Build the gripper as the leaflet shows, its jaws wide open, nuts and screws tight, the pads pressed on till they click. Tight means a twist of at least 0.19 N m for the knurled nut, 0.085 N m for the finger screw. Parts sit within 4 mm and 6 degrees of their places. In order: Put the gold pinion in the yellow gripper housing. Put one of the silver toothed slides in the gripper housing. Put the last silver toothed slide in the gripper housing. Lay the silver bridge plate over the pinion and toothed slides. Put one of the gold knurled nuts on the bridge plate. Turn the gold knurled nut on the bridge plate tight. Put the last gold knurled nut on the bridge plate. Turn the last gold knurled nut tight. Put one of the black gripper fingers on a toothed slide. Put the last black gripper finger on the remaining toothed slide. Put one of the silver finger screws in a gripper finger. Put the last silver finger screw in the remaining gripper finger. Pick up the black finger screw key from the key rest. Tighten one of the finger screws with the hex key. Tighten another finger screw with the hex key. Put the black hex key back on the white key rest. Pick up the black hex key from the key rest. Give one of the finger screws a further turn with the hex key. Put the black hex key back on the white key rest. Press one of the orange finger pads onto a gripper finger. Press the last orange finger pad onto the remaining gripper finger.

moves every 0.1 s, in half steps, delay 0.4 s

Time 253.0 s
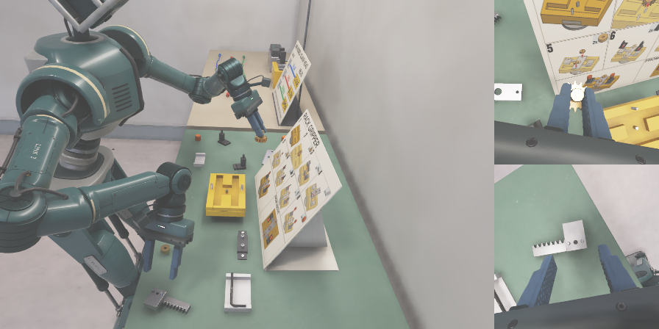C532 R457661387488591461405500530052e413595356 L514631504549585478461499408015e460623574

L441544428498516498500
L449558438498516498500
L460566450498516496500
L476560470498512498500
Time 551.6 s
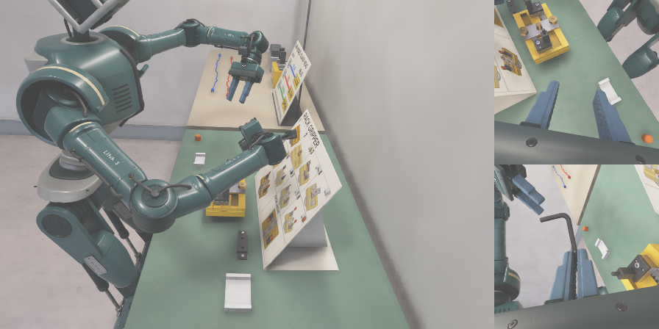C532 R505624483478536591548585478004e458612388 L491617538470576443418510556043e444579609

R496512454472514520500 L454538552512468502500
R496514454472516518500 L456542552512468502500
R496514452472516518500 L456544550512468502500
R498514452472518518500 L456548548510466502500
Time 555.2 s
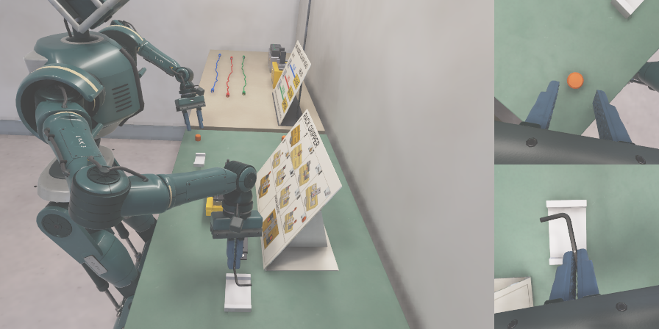C532 R498665395499595468402493483004e443592367 L453667582523591464416500446043e375585620

hold
hold
hold
R500500500
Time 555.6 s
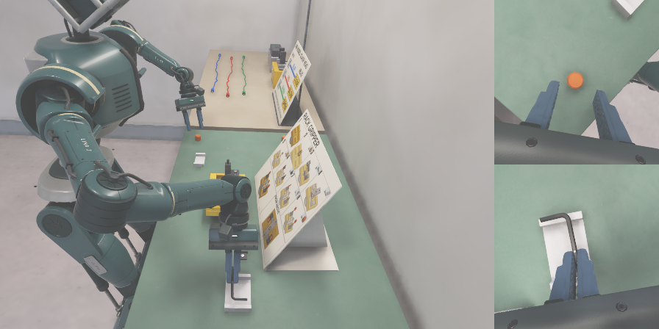C532 R497672391502590457400501497004e444596368 L453667582523591464416500446043e375585620

R500504500
R500510500502500498500
R500512500
R498512500
R498510500
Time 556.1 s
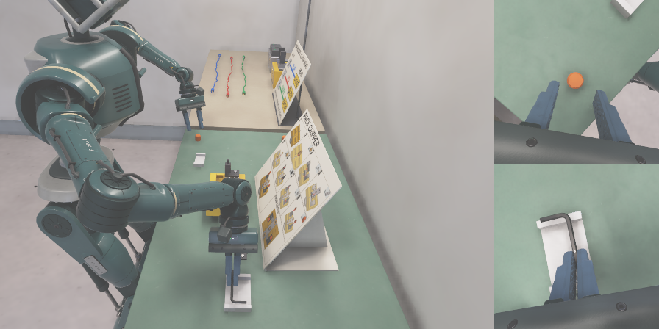C532 R497673391502590456400501499004e445595369 L453667582523591464416500446043e375585620

R500506500
hold
hold
R500504500500500500514 L506518494
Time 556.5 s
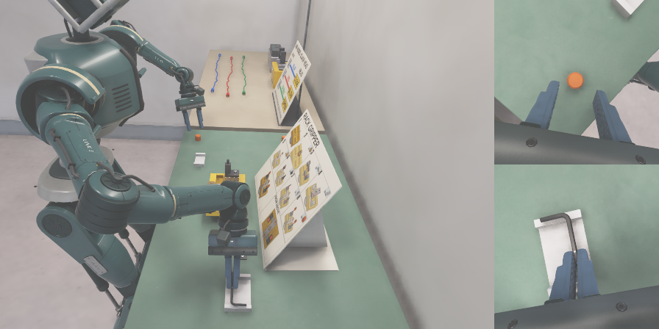C532 R497675390502590457400502499004e445596369 L453667582523591464416500446043e375585620

L514534488
L514540484
R500496500 L510536484500502500460
R500482500500498500500 L504522492502500500460
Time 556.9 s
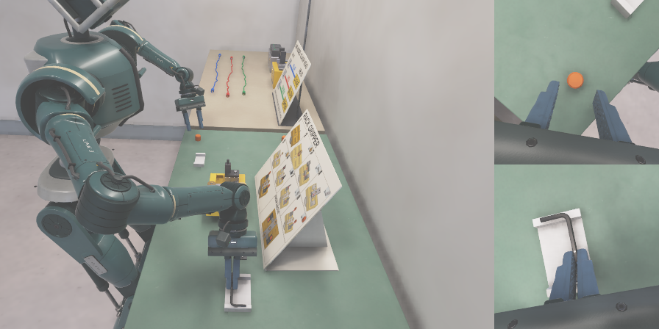C532 R497675390503590457400502499004e445596369 L453667582523590464416500446043e375585620

R500470500502492502500 L502506498500500500463
R498468502506482504500 L500500500500500500500
R498472504508472504500
R500472506508468504500
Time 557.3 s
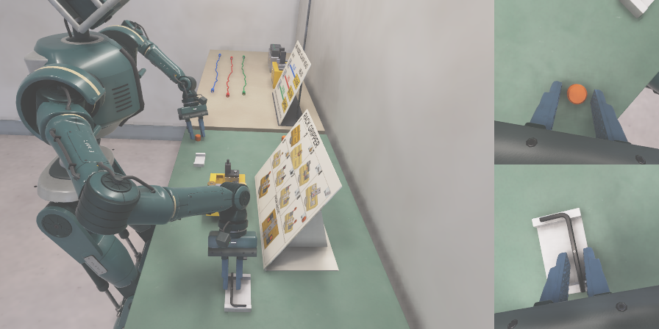C532 R497675391503590457400502499018e445597369 L456675579523591464416500446033e384585622

R498472508508466504500
R496472508508464504500
R496472508508464502500
R496472508506464502500
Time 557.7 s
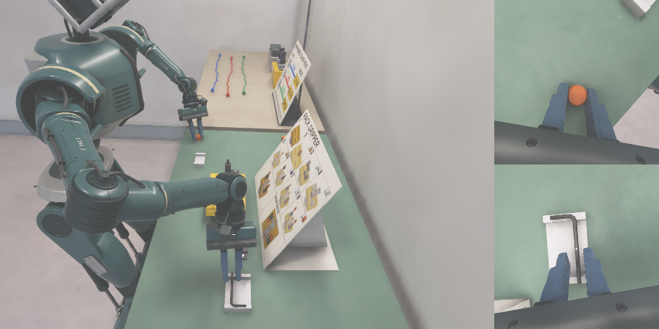C532 R497669391507592462402500483018e441594366 L456676579523591464416500446022e385585622

R496472508506464502500
R496474508504464500500
R494474510504464500500
R494472512504464500500
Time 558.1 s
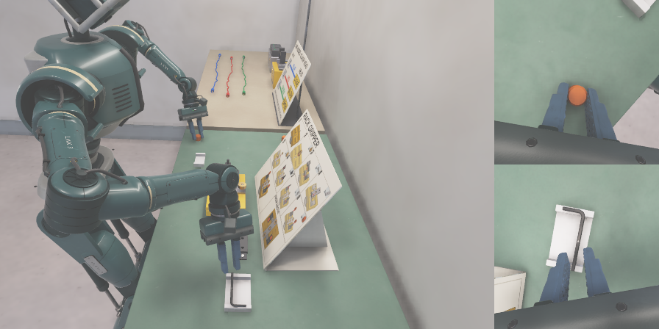C532 R496662393514594470410500457018e435591363 L456676579523591464416500446022e385585622

R494472510504464498500
R492474512502464496500
R492474512502464496500
R492474514502464496500
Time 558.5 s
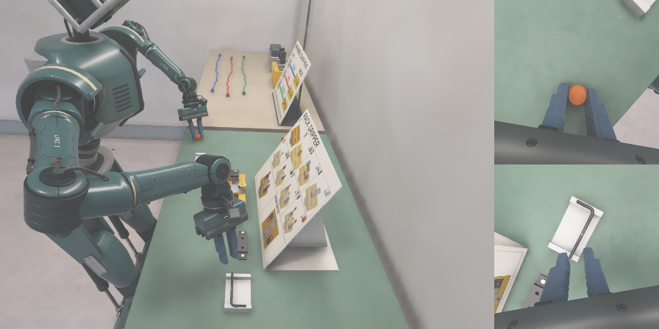C532 R495655396522595479428501431018e428588359 L456676579523591464416500446022e385585622

R490476514500464496500
R490476514500464496500
R490476516500464494500
R490478516498466492500
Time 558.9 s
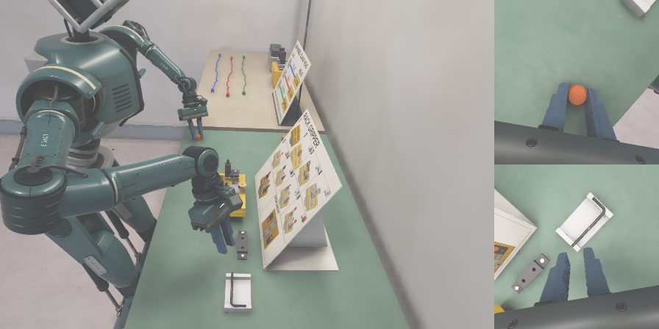C532 R493650398529595486447504415018e423587357 L456676579523591464416500446022e385585622

R488480518498466492500
R488480520498464492500
R486484522496464492500
R488490524496466490500
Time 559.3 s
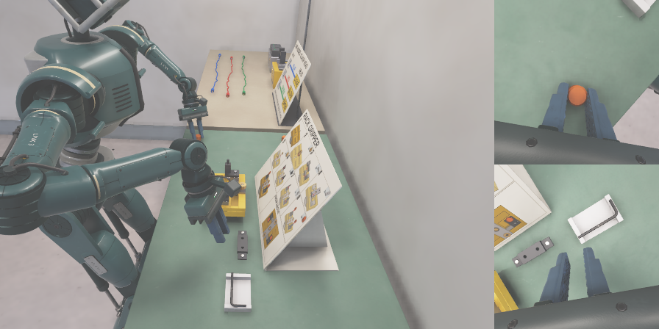C532 R491645402535593495473505404018e417586356 L456676579523591465416500446022e385585622

R490498524496468490500
R494504520498474492500
R498508512498482494500
R500508506
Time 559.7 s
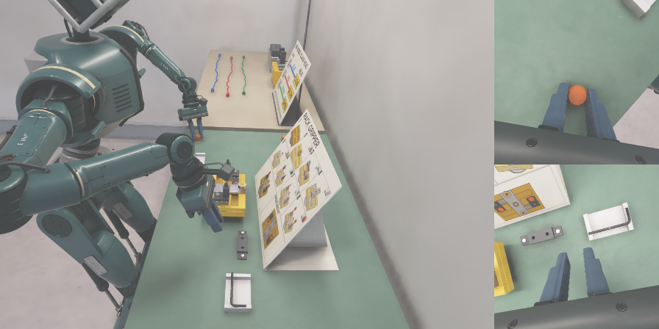C532 R488641406542591502500503400018e411585355 L456676579523591465416500446022e385585622

hold
R500500500500500500500
hold
L500496498
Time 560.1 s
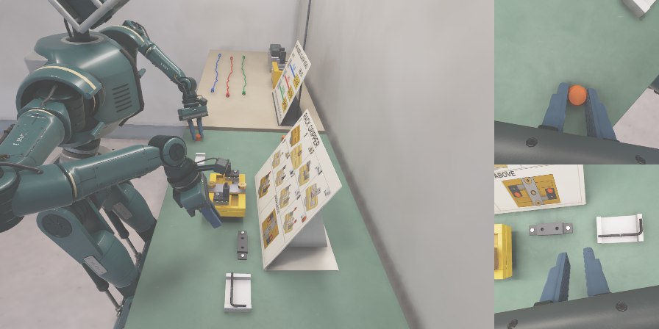C532 R487641410546588508517500401018e408585354 L456676579523591465416500446022e385585622

L502482492
L508464482500502500500
L516446462500504500500
L522436444500506500500
L527436430500506500500
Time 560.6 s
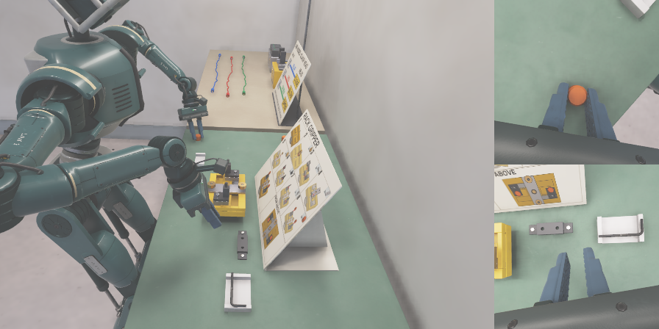C532 R487642410546588508517500402018e408585354 L456674578523591464416500446022e385585622

L529442422500506500500
L531446418500506500500
L533452416500508500500
L533458414500508500500
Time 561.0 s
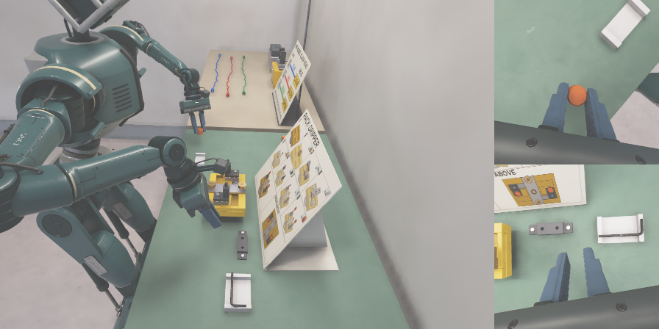C532 R487642410546588508517500401018e408585354 L459663569521591464414500449022e386585623

Re502500500 L533460410500506500500e610488487
L535464410498506498500e614480473
L535468410498506498500
L535472408500506500500
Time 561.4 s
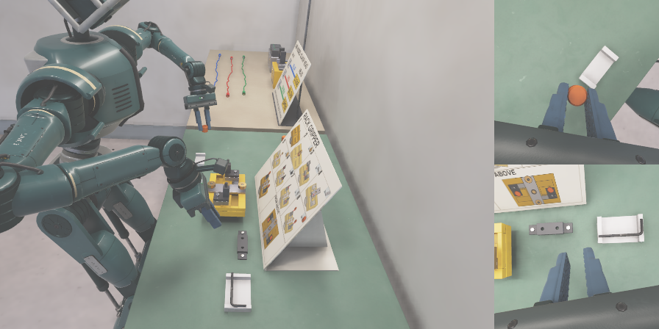C532 R487642410546588508517500401018e408585354 L466651550519591463411500454022e402586624

L535474406500506500500
L535478406500506500500
L535482406500506498500
L535486406498508498500e583484425
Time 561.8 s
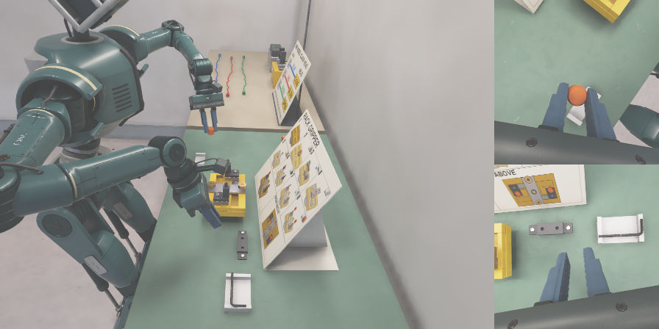C532 R487642410546588508517500401018e408585354 L474643528517591462409500458022e434581615

L535490406498508498500
L535496408500506498500
L533504414500504500500
L524512438498504500500
